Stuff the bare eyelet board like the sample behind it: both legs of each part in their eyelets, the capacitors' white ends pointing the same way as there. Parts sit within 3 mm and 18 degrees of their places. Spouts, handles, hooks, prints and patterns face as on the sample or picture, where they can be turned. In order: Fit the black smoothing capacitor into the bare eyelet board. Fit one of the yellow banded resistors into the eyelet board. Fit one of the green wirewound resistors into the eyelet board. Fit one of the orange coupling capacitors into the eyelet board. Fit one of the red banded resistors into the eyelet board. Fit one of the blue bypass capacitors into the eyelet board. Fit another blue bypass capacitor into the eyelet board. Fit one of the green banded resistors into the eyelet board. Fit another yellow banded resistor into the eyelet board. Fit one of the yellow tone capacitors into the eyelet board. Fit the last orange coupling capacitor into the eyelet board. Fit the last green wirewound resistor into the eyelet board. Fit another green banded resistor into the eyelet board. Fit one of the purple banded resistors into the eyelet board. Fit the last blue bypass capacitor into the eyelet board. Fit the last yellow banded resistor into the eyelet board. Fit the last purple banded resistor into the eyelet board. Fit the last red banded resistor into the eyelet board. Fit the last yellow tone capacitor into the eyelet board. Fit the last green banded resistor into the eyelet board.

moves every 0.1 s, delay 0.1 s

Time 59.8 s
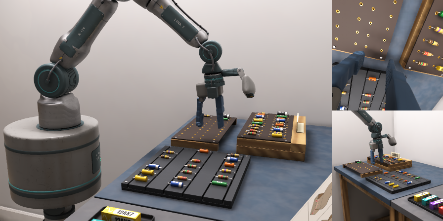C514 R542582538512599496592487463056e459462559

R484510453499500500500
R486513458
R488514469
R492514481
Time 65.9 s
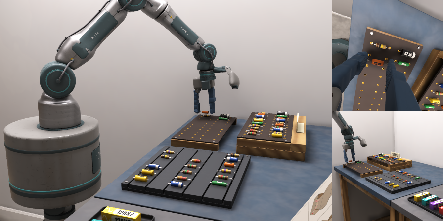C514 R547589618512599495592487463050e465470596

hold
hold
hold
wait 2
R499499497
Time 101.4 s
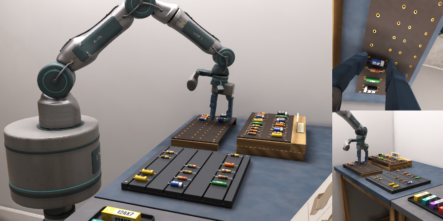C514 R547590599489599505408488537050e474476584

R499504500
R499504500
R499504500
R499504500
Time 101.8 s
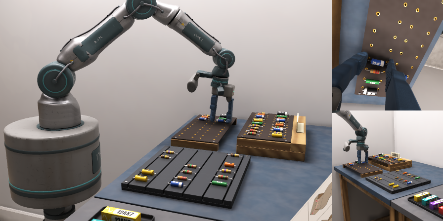C514 R547592599489599505408488537050e474477584

R499503499
R499501499
R499500499
hold
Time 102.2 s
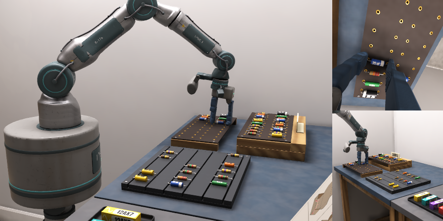C514 R547594599489599505408488537050e475478584

hold
R499499500500501500510
R499499500500501500506
R499499500500500500500
hold
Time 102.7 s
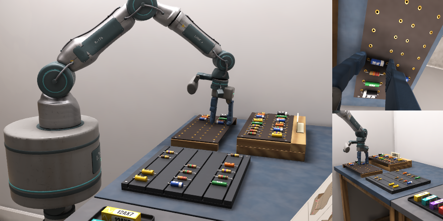C514 R547594599489599505408488538057e475478584

R499495499
R499486498
R496479490
R490477475
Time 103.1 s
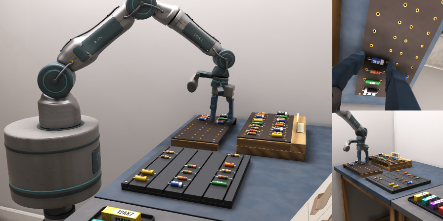C514 R547589598489599505408488537056e473475583

R485480461500500500505
R482484453
R481488450
R480491448
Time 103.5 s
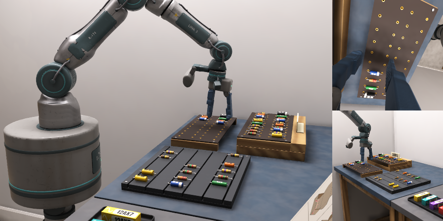C514 R540583579489599505408488537061e466467574

R480493448
R480495448
R480496448
R480497448
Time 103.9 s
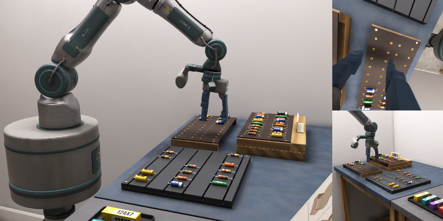C514 R532581557489599505408488537061e461463564

R480498448
R480499448
R481499449
R481501449
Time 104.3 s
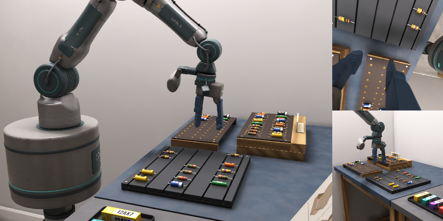C514 R524581535489599505408488537061e456461554

R480502449499499501500
R480503449
R480504449
R481506449
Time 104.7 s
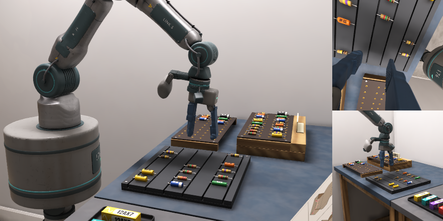C514 R516582513488599505408487536061e454462544

R482509452
R484512457
R486513466
R491513479
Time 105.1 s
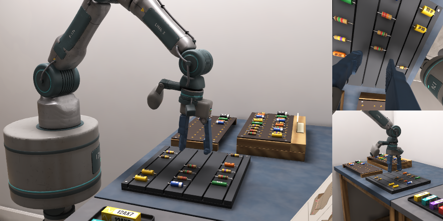C514 R509588494488599505408487536061e454466534

R496510490
R498505497
hold
hold
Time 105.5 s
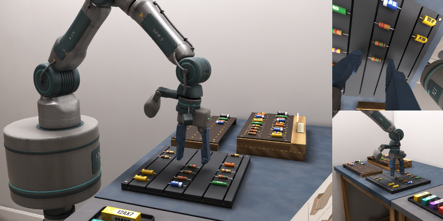C514 R508591491488599505408487536061e454468532

hold
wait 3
R499499503
hold
hold
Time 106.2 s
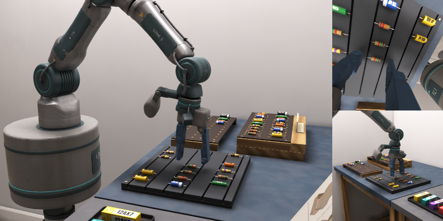C514 R508591491488599505408487536061e454468532

hold
R500504501
R500510502
R500512502
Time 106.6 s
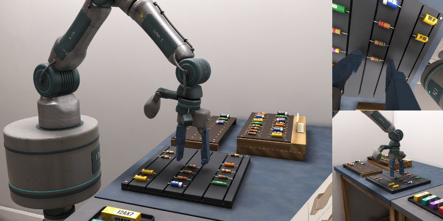C514 R508592492488599505408487536061e455468532

R499509501
R499506501
R499504501
hold
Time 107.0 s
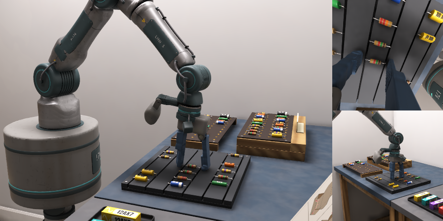C514 R509596492488599504408487536060e457470531

hold
hold
R498500501501501501490
hold
R499500501500500501500
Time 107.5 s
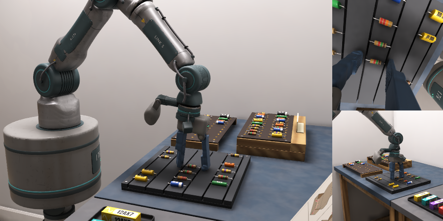C514 R509596492489599505408488537061e456470531

hold
hold
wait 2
R498500502
R498500501501500501492
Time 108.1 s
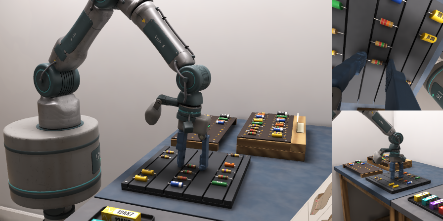C514 R509596491489599504408488537051e457470531

hold
hold
R497500502
hold
R499499501500500501493
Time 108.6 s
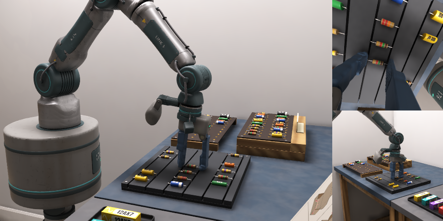C514 R510596491489599505408488537049e457471531

R499497501
R499495501
R499492501
R499490501
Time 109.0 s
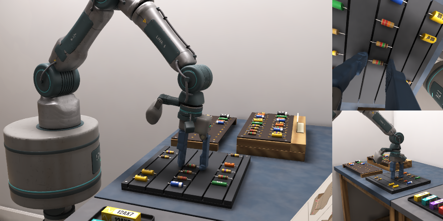C514 R510596491488599505408487537049e457471531

R499488501
R499487501500500500504
R500484506
R501480514
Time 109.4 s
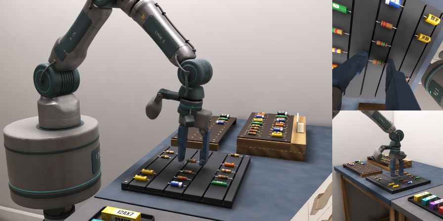C514 R510591491488599505408487537049e455468532

R503479527
R505482540
R507486549
R508489552
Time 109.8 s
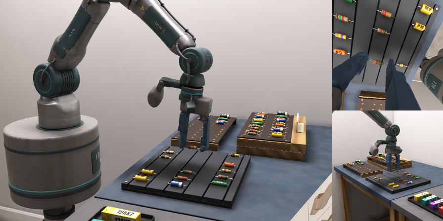C514 R511584502488599504408487537049e453463539

R508492553
R508494553
R508495553
R507496554
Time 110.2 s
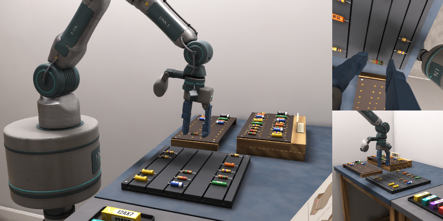C514 R516580526488599504408487537049e452459553

R507497554
R507497554
R508498554
R508499553
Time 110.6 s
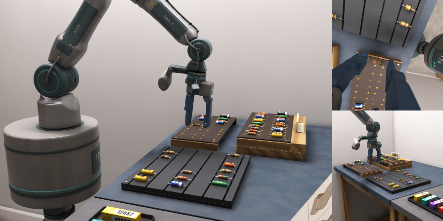C514 R519580549488599504408487537049e453457562

R508501553
R508502553501500499500
R508503553
R508503553
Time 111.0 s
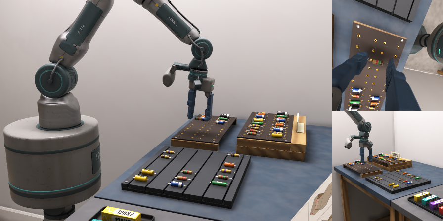C514 R523581572488599504408488537049e455458572

R508505553
R508507552
R507509549
R506511544
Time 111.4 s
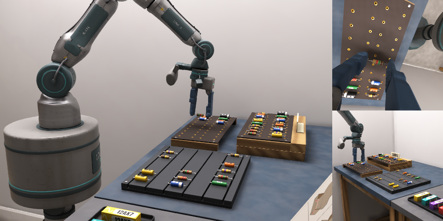C514 R526583591488599504408488537049e458461580

R504513533
R503513520
R501510509
hold
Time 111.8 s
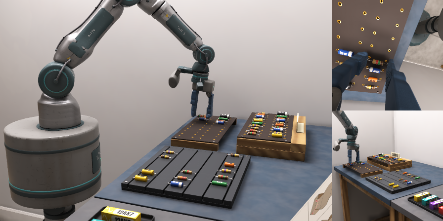C514 R529589607488599504408488537049e463466587

hold
hold
R500499499
hold
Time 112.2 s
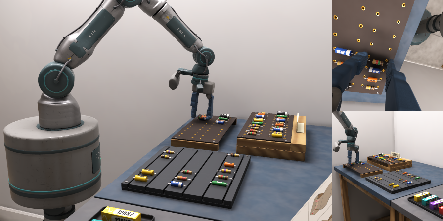C514 R528590607488599504408488537049e463466587

R500501499
R499503498
R499504498
R499504499
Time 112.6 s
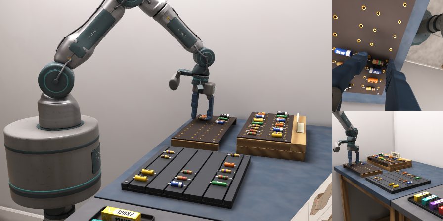C514 R529591607488599504408488537049e464467587

R499504499
R499503499
R499503499
hold
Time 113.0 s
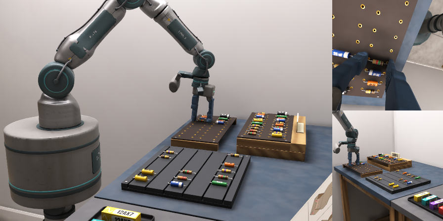C514 R529593607488599504408488537049e464467587

R499501500
hold
hold
R499499499500500500510
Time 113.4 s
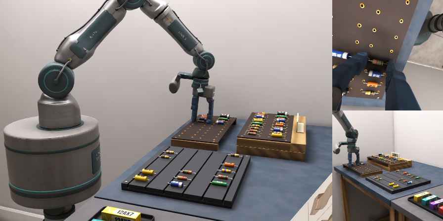C514 R529594607489599504408488537049e465468588

R499499499500500500507
hold
hold
hold
hold
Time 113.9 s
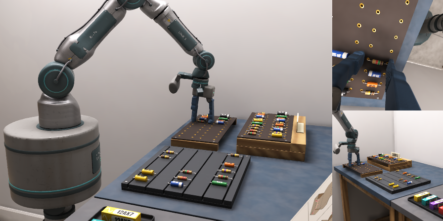C514 R529594607489599504408488537057e465468588

R500494499
R500486499
R501479490
R502477476
R504479462500500500504
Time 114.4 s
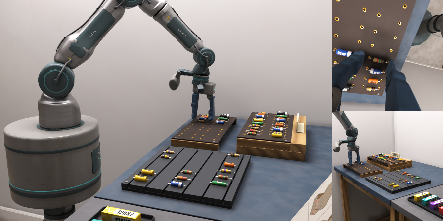C514 R529588604489599504408488537056e462465585

R506484454
R507488450
R507491448
R507493447500500500500
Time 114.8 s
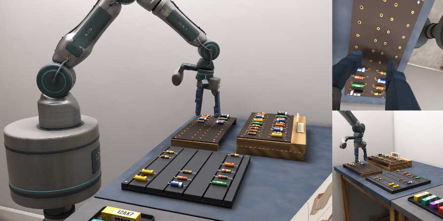C514 R532582584489599505408488537060e461463575

R507495448
R507497448
R507498448
R507498448
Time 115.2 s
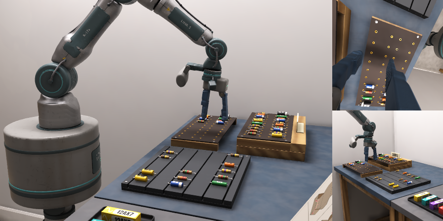C514 R536581562488599505408487537060e463465565

R507500448
R507502448
R507503449499500500500
R507505449
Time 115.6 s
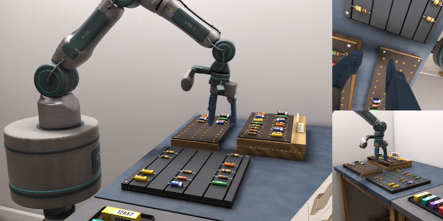C514 R539581540488599505408487537060e467470554

R507507450
R507509453
R505512459
R504514469499500500500
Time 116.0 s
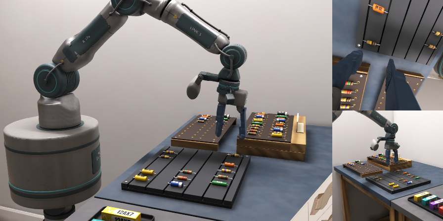C514 R542585519488599505408487537060e471478544

R502514482
R501510492
hold
R499500501
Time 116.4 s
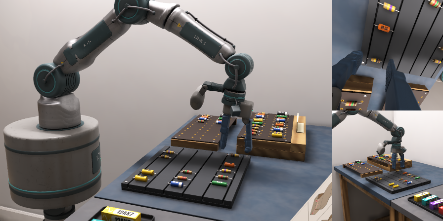C514 R544591511488599505408487537060e473482541

hold
hold
hold
R500504505
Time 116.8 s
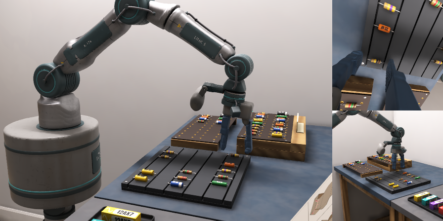C514 R543591511488599505408487537060e473482541

R500510508
R500512507
R499510503
R499506501
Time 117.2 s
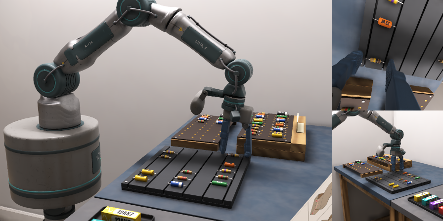C514 R544596513488599505408487537060e475484541

R499503501
R499501501
hold
hold
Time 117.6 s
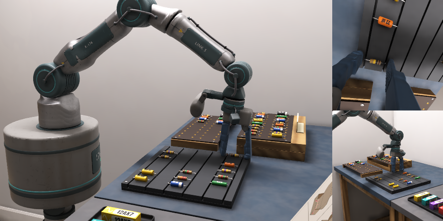C514 R544596513489599504408488537060e475484541

R499500501500500501491
hold
hold
hold
R497501501501500501500
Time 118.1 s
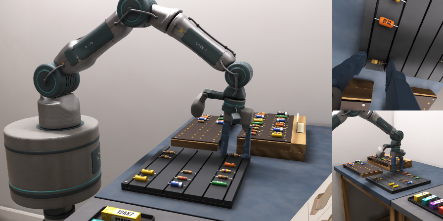C514 R544596513489599504408488537052e475484541

R499501501
R499501501500500501492
hold
hold
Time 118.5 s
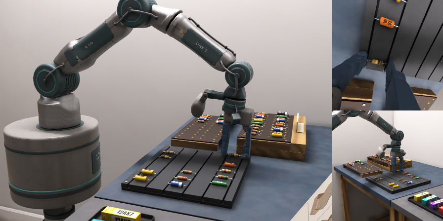C514 R545596513489599504408488537051e475484541

R497500501501500501492
R498500501
R499499501
R499497501
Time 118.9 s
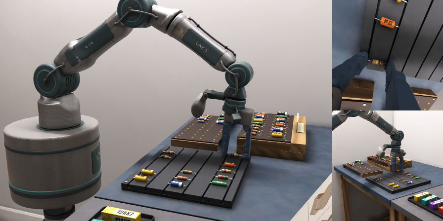C514 R545596513489599505408488537049e475485541

R499495500
R499492500
R499490501
R499488501
